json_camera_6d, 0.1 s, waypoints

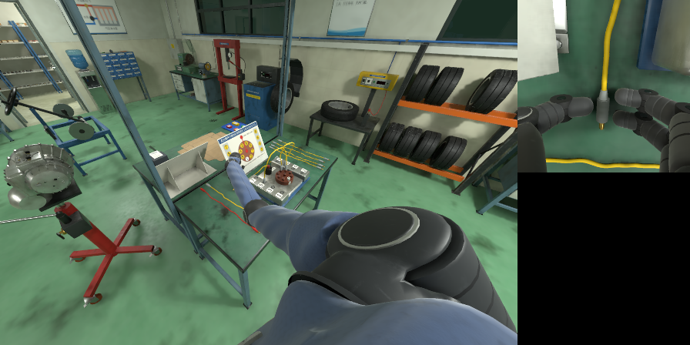R -164 107 1308, -4 77 63, 76 43 -49, 25, tips 0 -24 158, 15 23 160, -15 23 160. Base. Head -40 39. Camera 1734, 0 -77 -64
{"arm": {"position": [-0.164, 0.107, 1.308], "rotation": [0.648, -0.463, 0.605, 0.761, 0.430, -0.486], "gripper": 0.025, "thumb": [0.000, -0.024, 0.158], "index": [0.015, 0.023, 0.160], "middle": [-0.015, 0.023, 0.160]}, "base": [0.000, 0.000, 0.000], "head": [-0.698, 0.689]}

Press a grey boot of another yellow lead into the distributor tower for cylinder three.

{"arm": {"position": [-0.164, 0.111, 1.310], "rotation": [0.644, -0.478, 0.597, 0.764, 0.433, -0.478], "gripper": 0.025, "thumb": [0.000, -0.024, 0.158], "index": [0.015, 0.023, 0.160], "middle": [-0.015, 0.023, 0.160]}, "base": [0.001, 0.000, 0.000], "head": [-0.682, 0.692]}
